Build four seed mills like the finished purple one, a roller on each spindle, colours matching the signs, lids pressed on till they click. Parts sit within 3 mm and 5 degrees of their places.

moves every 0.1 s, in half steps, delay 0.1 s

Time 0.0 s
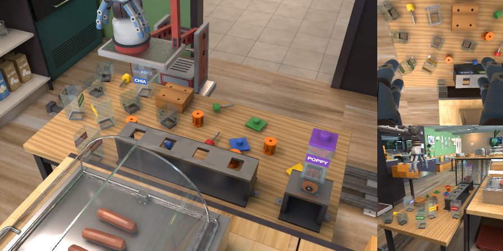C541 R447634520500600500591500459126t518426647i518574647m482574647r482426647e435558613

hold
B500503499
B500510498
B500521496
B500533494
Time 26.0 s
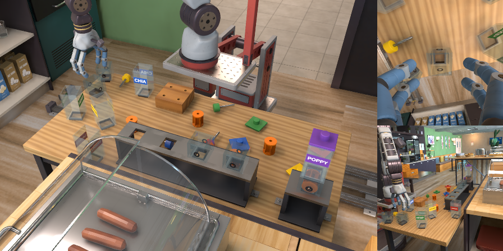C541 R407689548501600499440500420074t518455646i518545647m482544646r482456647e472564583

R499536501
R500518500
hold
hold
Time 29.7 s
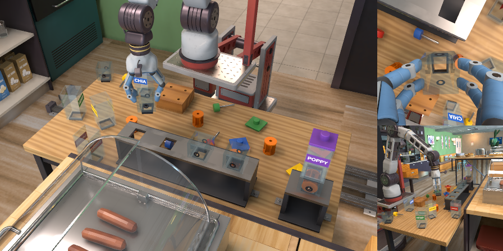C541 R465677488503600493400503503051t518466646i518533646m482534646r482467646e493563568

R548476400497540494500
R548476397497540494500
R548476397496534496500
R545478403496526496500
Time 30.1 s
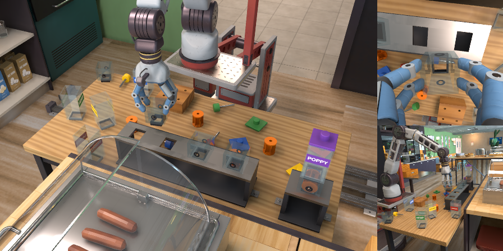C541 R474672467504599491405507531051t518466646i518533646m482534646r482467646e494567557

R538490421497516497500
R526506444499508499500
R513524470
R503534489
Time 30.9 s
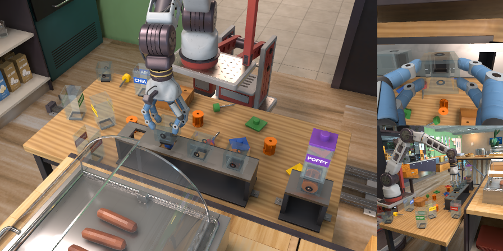C541 R482676452504599489409509540051t518466646i518533646m482534646r482467646e496574544

hold
R500506500500502500500
R500516500
R499522499499502501500
R500518500
R499510504
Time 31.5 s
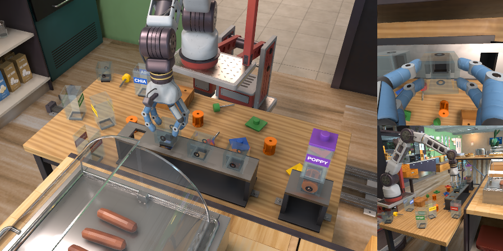C541 R481678452504599488409509541051t518466646i518533646m482534646r482467646e496575543

R497506508
R496502510501500499500
R497502508504500501500
R499502501508500503500
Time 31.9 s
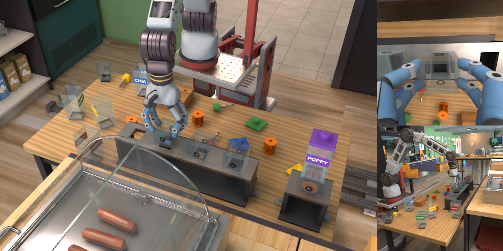C541 R481680453504599488409509541051t518466646i518533646m482534646r482467646e496574544

R501504499513500504500
R501506496515500504500
R501508496514500506500
R503512494513500504500
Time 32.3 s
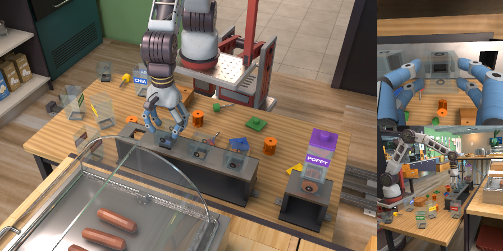C541 R481680453502600494409504542051t518466646i518533646m482534646r482467646e496577540

R502516493
R501514496
R500506497
R501502499
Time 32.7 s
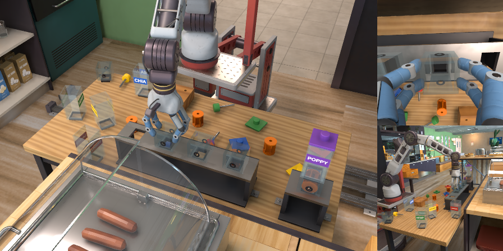C541 R482683452500600499409500542051t518466646i518533646m482534646r482467646e496579537

hold
hold
Rt500525492i500463486m500464487r500535488
Rt500509499i500486498m500487498r500513498
Rt500499500i500500501m500500501r500500501
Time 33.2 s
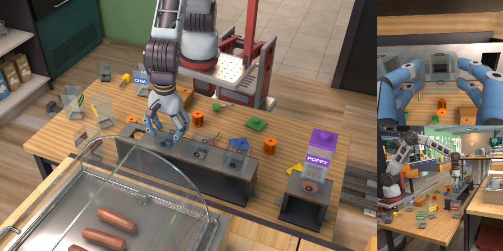C541 R482683451500600500409500542053t518465646i518534646m482535646r482466646e496580536

Rm500501500r500499500
Ri500501500
Rt500500499m500500499r500500499
Rt500498500i500502499m500502500r500498500
Rt500494500i500505499m500505500r500494500
Rt500494501i500506500m500505500
Rt500497501i500504500m500503500r500497500
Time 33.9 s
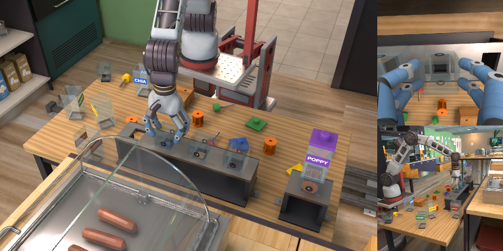C541 R482683451500600500409500542060t518462646i518538646m482538646r482462646e496580536

R500494500i500501500
R500470500t500501500
R499446501m500501500r500499500
R490442515i500501500
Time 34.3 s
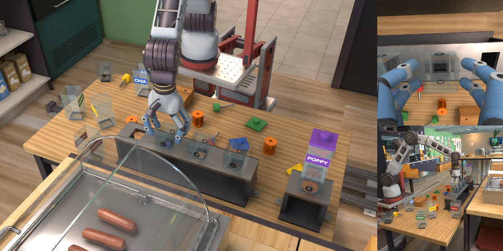C541 R482681451500600500409500542067t518458647i518541646m482541646r482459646e496579537

R480458534t500499500r500498500
R465480562500498500500m500501500r500499500
R454500584500496500500t500498500i500502500m500501500r500499500
R443508600500492500500m500502500r500499500
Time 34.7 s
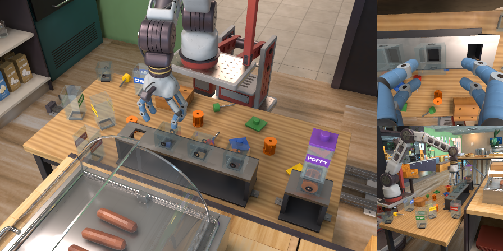C541 R478672458500600499409500542068t518458646i518542646m482542646r482458646e496574544

R440510605500490500500
R439510607501488501500t500498500i500502500m500502500r500498500
R440512605501488501500
R440512605503488500500m500502500r500498500
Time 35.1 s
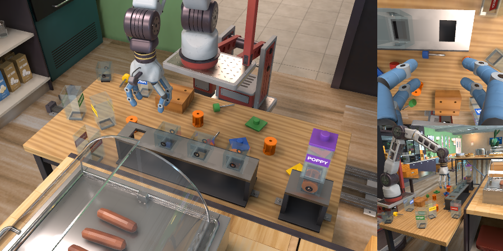C541 R466674478500600499407500536071t518457646i518543646m482543646r482457646e493567558

R440510605501488499500t500499500i500501500
R440510605500488500500
R440510605501488501500
R440510605501488501500
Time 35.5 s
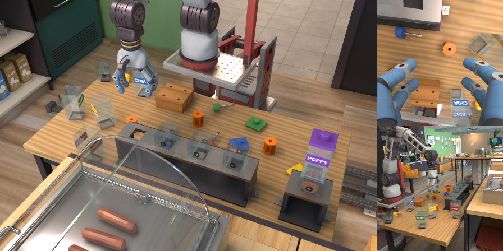C541 R454676500501600499404501527073t518455646i518544646m482545646r482456646e491562571

R439510604501488501500
R440510605501488501500
R440510605503488500500
R440510605503488500500
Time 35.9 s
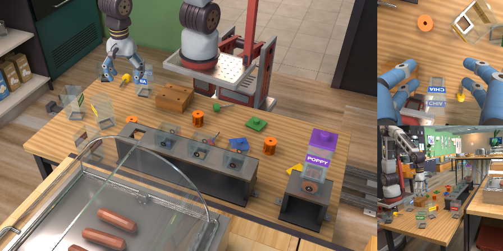C541 R442678521500600499402500519074t518455646i518544646m482545646r482455646e490560581

R439510604501488501500
R440510605501488501500
R440510605500488500500
R440512605500488500500
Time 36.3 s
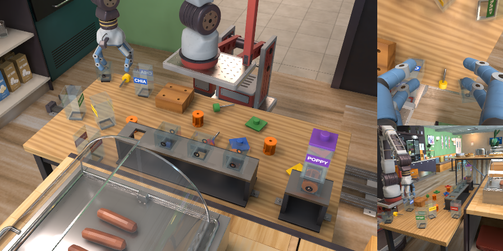C541 R430680542500600499401500511074t518455646i518544646m482545646r482455646e489559588

R439512604501488501500
R441512602503490500500
R443514597503492500500
R457532573
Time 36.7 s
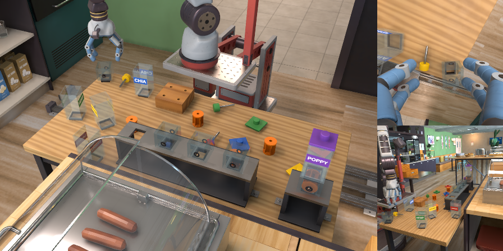C541 R418683563501600499400501503074t518455646i518544646m482545646r482455646e484559592

R472552546501496501500
R487560521
R494550508
R500528500
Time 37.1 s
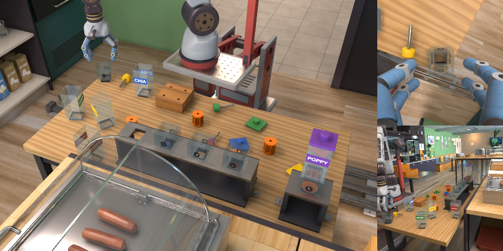C541 R411692575501600499400501500074t518455646i518545646m482545646r482455646e475562593

R501510499
hold
hold
hold
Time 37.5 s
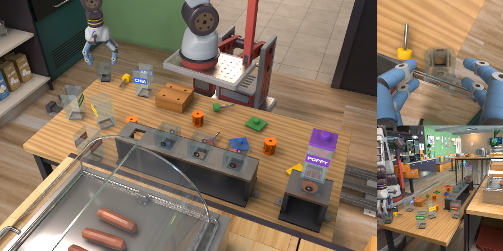C541 R411695575501600500400501500074t518455646i518545646m482545646r482455646e473562592

R500516500t500502500i500497500m500497500r500503500
R501530501t500507500i500490500m500490500r500510500
R501540501t500503500i500497500m500497500r500503500
R500536500t500508499i500490499m500490499r500510499
R500528500t500501500i500499500m500499500r500501500
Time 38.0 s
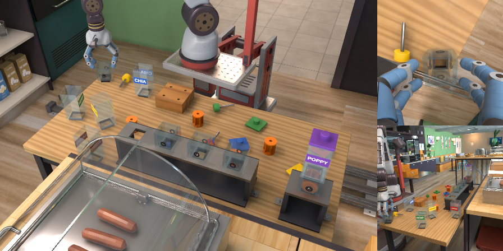C541 R412700575501600500400501500063t518460646i518539646m482539646r482461646e469564592

R500516500t500504500i500496500m500496500r500504500
Rt500504501i500500501m500500501r500500501
R500504500
Rt500506499i500490499m500490499r500510499
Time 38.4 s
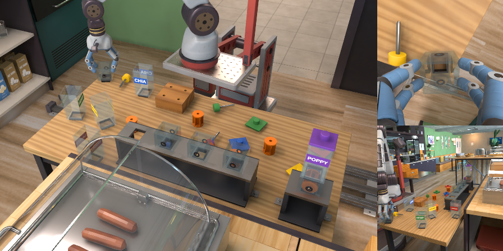C541 R412704575501600500400501500057t518464646i518536646m482536646r482464646e466565591

Rt500518495i500470492m500470492r500528492
Rt500529490i500455482m500455482r500543483
R500494500t500533488i500453478m500453479r500546479
R500470500t500532488i500454479
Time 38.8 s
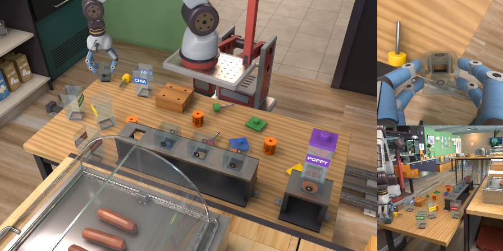C541 R412704575501600500400501500052t518466646i518534646m482534646r482466646e466565591

R500440500m500455480r500546480
R501410496500502500500
R504396487t500531489r500545481
R515410461500504500500
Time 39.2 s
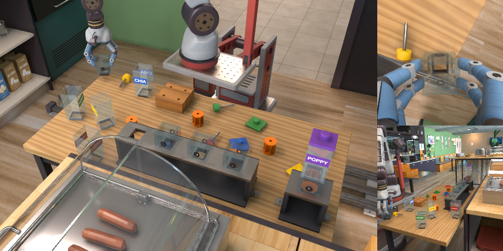C541 R412694575501600500400501500051t518467646i518534646m482534646r482466646e474562593

R528436434499506499500
R538464407497508497500
R542476397496510499500
R544484390496512499500
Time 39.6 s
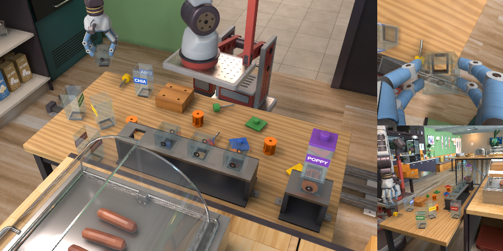C541 R416679563501600499400501504051t518467646i518534646m482534646r482466646e485559593

R545482389496514499500
R544484387497514497500
R545482389494514497500
R545484389494514497500
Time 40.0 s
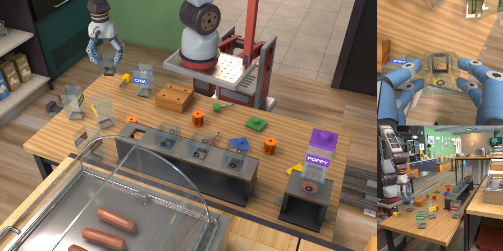C541 R426676540501600497401502513051t518467646i518534646m482534646r482466646e488559588

R545482389494512497500
R544484387497512497500
R544482390496514499500
R544484390494514497500
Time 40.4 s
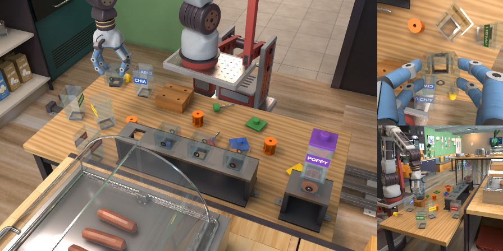C541 R435672518503600495402504522051t518467646i518534646m482534646r482466646e488560581

R545482392494514497500
R545484389496512496500
R545482389496512496500
R544484390496512496500
